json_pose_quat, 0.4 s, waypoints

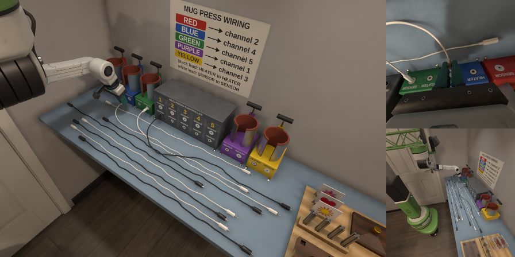R 807 307 49, 34 0 -94, 0 100 0, 11. Base. Camera 228 -443 736, 63 36 -69, 55 -83 8
{"arm": {"position": [0.807, 0.307, 0.049], "rotation": [0.173, -0.002, 0.985, 0.001], "gripper": 0.011}, "base": [0.000, 0.000, 0.000]}

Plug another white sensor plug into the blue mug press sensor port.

{"arm": {"position": [0.811, 0.307, 0.049], "rotation": [0.173, -0.003, 0.985, 0.002], "gripper": 0.000}, "base": [0.000, 0.001, 0.000]}
